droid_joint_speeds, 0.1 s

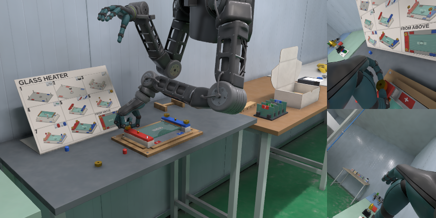R joints 10 6 -27 141 28 -64 -6, 419 42 449, 46 54 -70, 44 54 71, 96, tips 15 -12 123, 21 106 124, 4 106 125, -13 107 122. L joints 7 26 -58 113 -14 -79 66, 380 60 50, 0 2 -100, -100 -6 0, 9, tips 18 -30 106, 24 -64 108, 7 -44 71, -10 -41 63. Torso joints 526. Base. Camera 528 1296 546, -22 -92 -31, -97 23 0

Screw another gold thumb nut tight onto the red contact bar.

[0.00, -0.01, -0.01, 0.00, -0.01, 0.00, 0.00, 0.00, 0.000, 0.000, 0.000, 0.000, 0.000, 0.000, 0.000, 0.000, 0.000, 0.000, 0.000, 0.000, 0.59, 0.66, -0.32, 0.01, 1.44, 1.27, -1.75, 1.00, 0.001, -0.010, -0.005, 0.000, 0.000, 0.000, 0.000, 0.000, 0.000, 0.000, 0.000, 0.000, 0.000, 0.000, 0.000, 0.00]
